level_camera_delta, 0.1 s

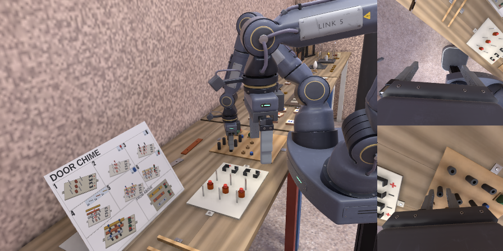R 139 619 1238, 1 100 0, 1 0 100, 30. L 127 292 578, 0 100 0, 2 0 100, 110. Base. Camera 651, -3 38 93, 100 9 0

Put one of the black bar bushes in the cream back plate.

R500499500500500500470 L500500500500500500500 B500500500
